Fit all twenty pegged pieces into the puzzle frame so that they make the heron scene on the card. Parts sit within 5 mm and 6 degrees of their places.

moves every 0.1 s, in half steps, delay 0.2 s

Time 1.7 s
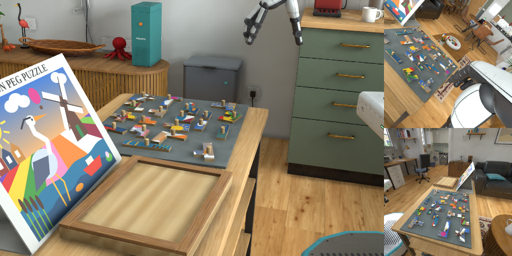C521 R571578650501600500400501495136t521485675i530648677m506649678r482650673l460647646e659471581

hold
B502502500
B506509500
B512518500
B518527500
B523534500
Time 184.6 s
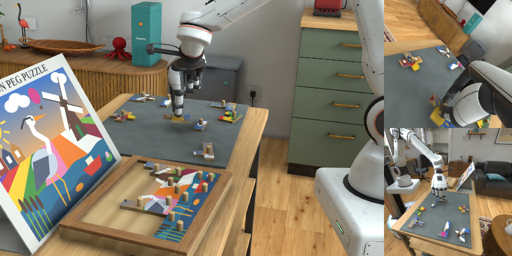C521 R493619589500600500482500598000t521551677i523580679m509562596r486559585l470557577e586505516

R497492485500492500500
R494486470500482500500
R491486451500472500500
R488492434500462500500
R482496418500452500500
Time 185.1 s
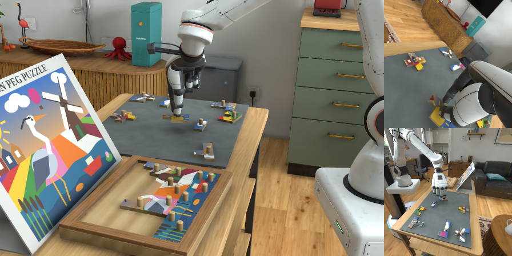C521 R493617585500600501476500597000t521551677i523580679m509562596r486559585l470557577e588504515

R478496405498444502500
R478496399498440502500
R479492401498442502500
R479486403498442502500
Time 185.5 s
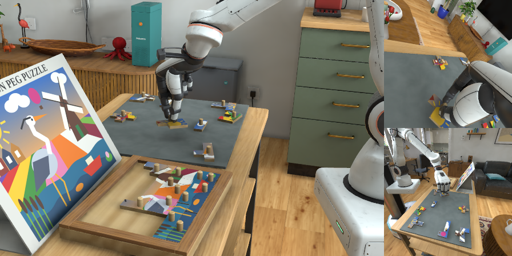C521 R489616569501600501445500583000t521551677i523580679m509562596r486559585l470557577e595501510

R480482409498446502500
R479484411496448501500
R482486416496450501500
R481488420496452501500
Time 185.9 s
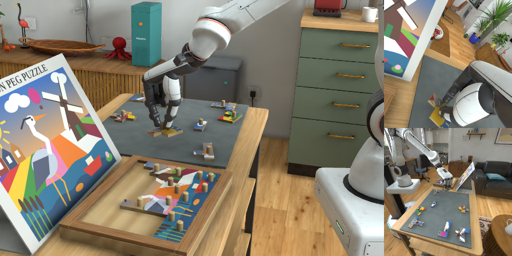C521 R484614548500600502415499553000t521551677i523580679m509562596r486559585l470557577e601500506

R481492420496452501500
R480496417496452501500
R481498414496450501500
R480498409496448501500
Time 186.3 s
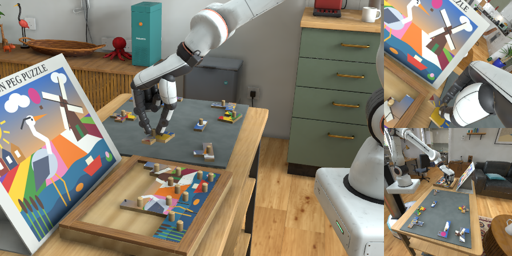C521 R480612531500600502402500519000t521551677i523580679m509562596r486559585l470557577e602499505

R478498405496444501500
R477498401496442501500
R476498398496440501500
R477498401496440499500
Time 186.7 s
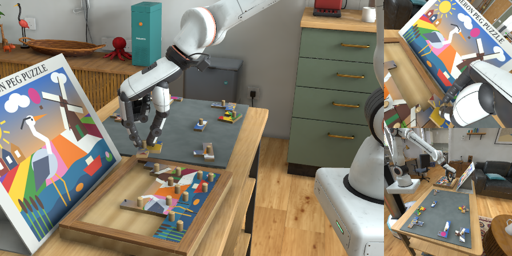C521 R476612511500600502402501480000t521551677i523580679m509562596r486559585l470557577e598500505

R477498401496442499500
R477498401494442501500
R477498401494442501500
R477498401496442499500
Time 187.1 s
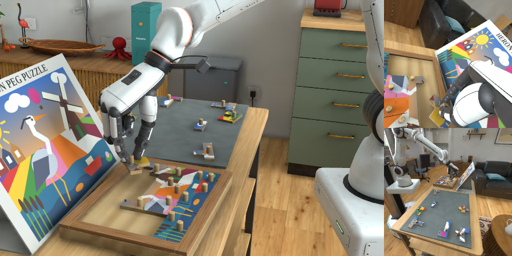C521 R470612490500600502420502440000t521551677i523580679m509562596r486559585l470557577e587503504

R479498403496442499500
R479500403496442499500
R481502412496448499500
R486504427496458499500
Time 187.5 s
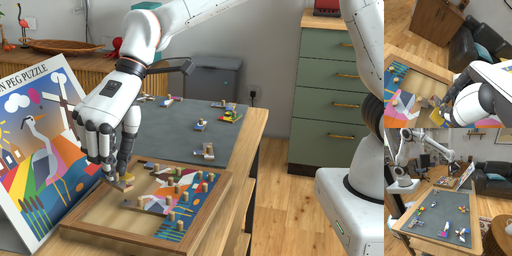C521 R465612469500600502453501412000t521551677i523580679m509562596r486559585l470557577e573509501

R490510446496468499500
R492518461498478500500
R496524481498490500500
R500524498t502505498
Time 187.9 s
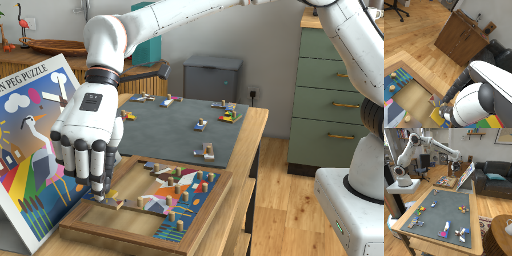C521 R462613452500600501485501401000t521551677i523580679m509562596r486559585l470557577e560518496

R501516504498500502500
R502510502
hold
hold
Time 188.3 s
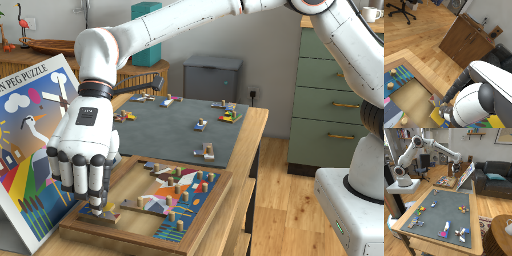C521 R461618450500600500490500401000t522551677i523580679m509562596r486559585l470557577e557520495

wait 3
R502498502
hold
hold
R502498502
R502498502500498500500
R500498502500494500500
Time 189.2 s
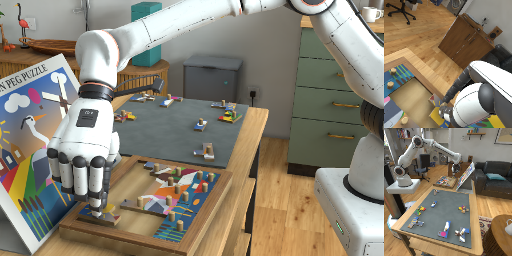C521 R461619450500600500490500401000t522551676i523580679m509562596r486559585l470557577e557520495

R500502502500494500500
R500504500
R502506500
R502506500
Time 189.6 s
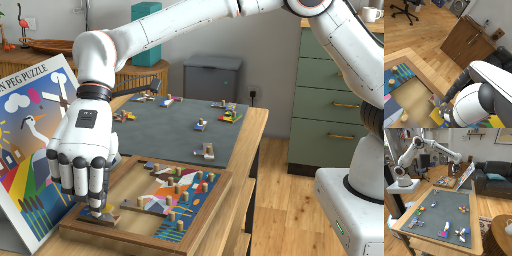C521 R461619450500600500493500400000t522551676i523580679m509562596r486559585l470557577e555521495

R500506502
R496502501
R496502501
R500504500
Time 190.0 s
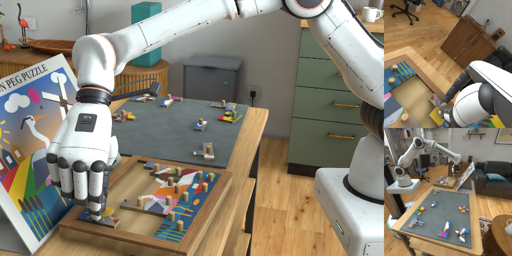C521 R460621450500600500493500400000t522551676i523580679m509562596r486559585l470557577e555522495

hold
hold
hold
hold
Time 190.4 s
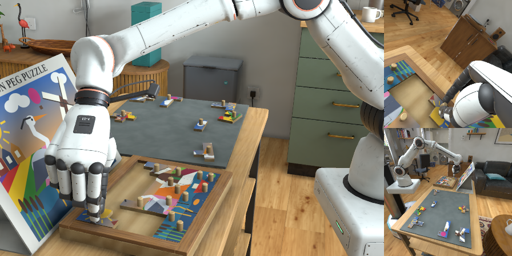C521 R460622450500600500493500400000t522551676i523580679m509562596r486559585l470557577e554523495

hold
R500498500500498500500
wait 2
R502500500
hold
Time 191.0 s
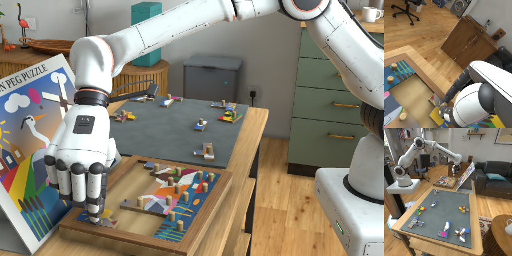C521 R460622450500600500494500400000t522551676i523580679m509562596r486559585l470557577e554523495

hold
hold
Rt500502499i500498499
Rt500499500i500501500
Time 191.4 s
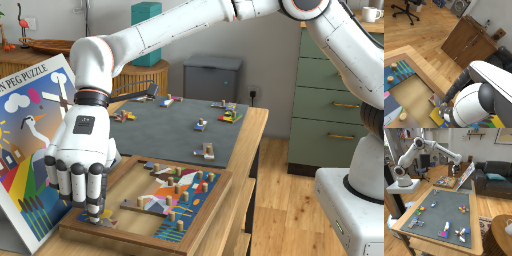C521 R460622450500600500494500400000t522550676i523579679m509562596r486559585l470557577e554523495

hold
Rt500499500i500502500
Rt500498500i499503500
Rt500498500
Ri499503500
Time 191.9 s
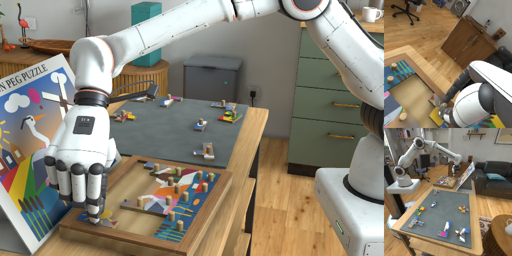C521 R460622450500600500494500400001t522549677i523580679m509562596r486559585l470557577e554523495

Rt500501500i500503500
Rt500502500
hold
Ri500500501
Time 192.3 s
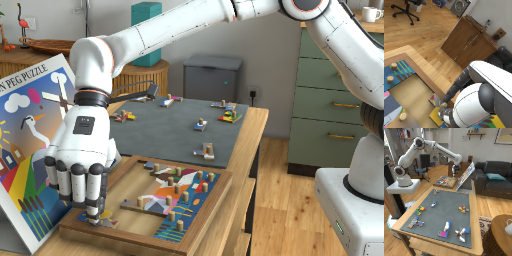C521 R460622450500600500494500400004t522547677i523583678m509562596r486559585l470557577e554523495

hold
R502492502
R502486502
R505474507500502500500i499502499m500500503r500499502l500499502
R511464515500504500500m500499505r500498504l501498504
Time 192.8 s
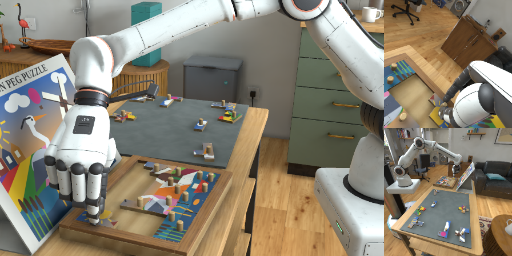C521 R460622450500600500494500400003t522549677i523583679m509562596r486559585l470557577e554523495

R524468538500510500500m500498505r500497505l501499506
R541482565500518500500i500501500m500499504r500498504
R554492588498526500500m500500503r500500503l500500503
R565496603500530500500m500501503r500500502l500500502
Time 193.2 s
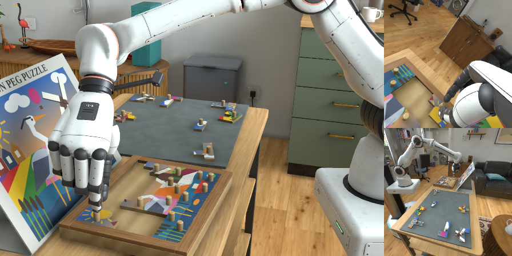C521 R462616454500600500490500401003t522549677i522584678m509561601r486557589l470555581e558519497

R568498608500530500500r499501502
R566498605500530498500m500501502
R566498607502530498500
R566498607502530498500r500500501
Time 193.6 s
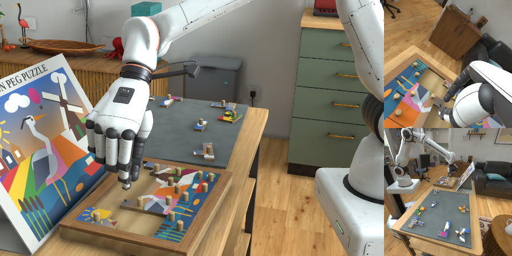C521 R475615474499600499469499405003t522549677i523585678m509561604r486557593l470556584e575508504

R568498608502530498500
R567500610503530497500
R567500610503532497500
R566500609503532497500
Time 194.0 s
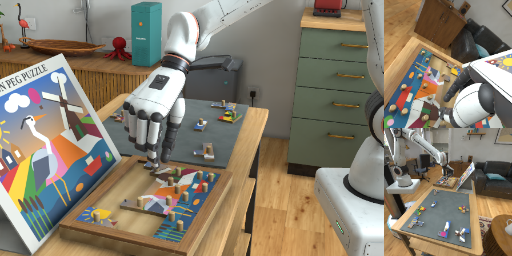C521 R489615497498600499447498415003t522549677i523585678m509562605r486557594l470556585e592502508

R566502607503530497500
R564508605503528497500
R560514596503526497500
R551516583503524497500
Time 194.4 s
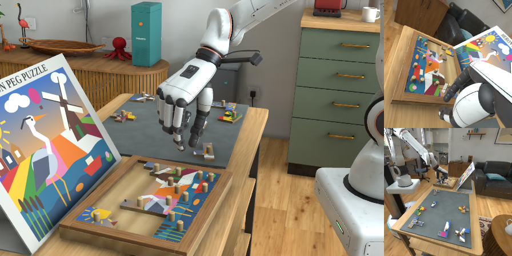C521 R504615521499600499428498430003t522549677i523585678m509562605r486557594l470556585e604499508

R535514561503518497500
R522512540503510497500
R512512519
R505510507502500498500
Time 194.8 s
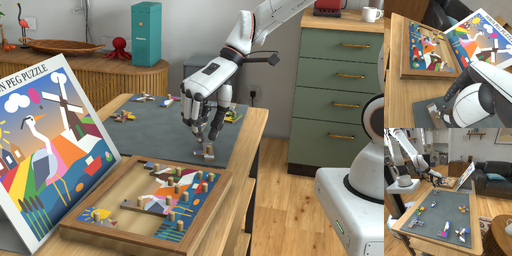C521 R514618538499600499417498444003t522549677i523585678m509562605r486557594l470556585e608499507

R500506502
hold
hold
hold
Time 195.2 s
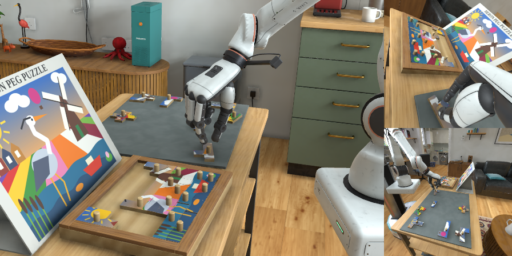C521 R516620541500600499416499445003t522549677i523585678m509562605r486557594l470556585e607499508

hold
hold
R500500498
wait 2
R500500500
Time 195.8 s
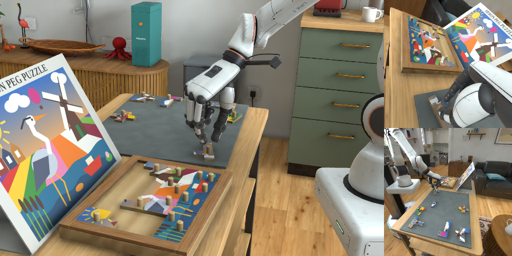C521 R516620541500600500416500445003t522549677i523585678m509562605r486557594l470556585e607499508

R500504500500502500500
R498510500
R500518498
R500524500
R500522500
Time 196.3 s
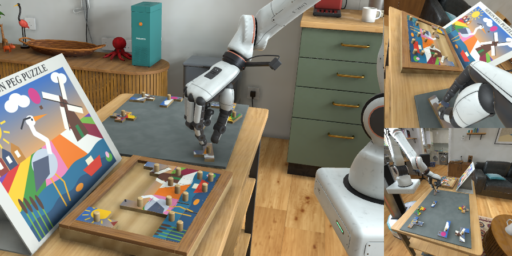C521 R516621541500600500416500446003t522549677i523585678m509562605r486557594l470556585e606499509

R500512500
R502504500
hold
R500500498
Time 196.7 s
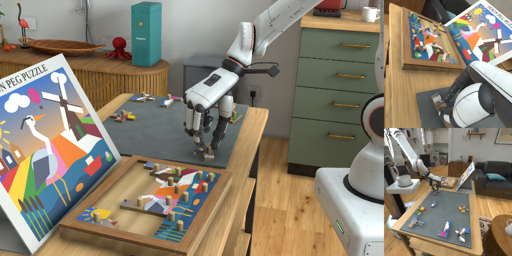C521 R516626541500600500416500446003t522549677i523585678m509562605r486557594l470556585e604500511

hold
Rt500503500i500497500
Rt499505500i500495500
hold
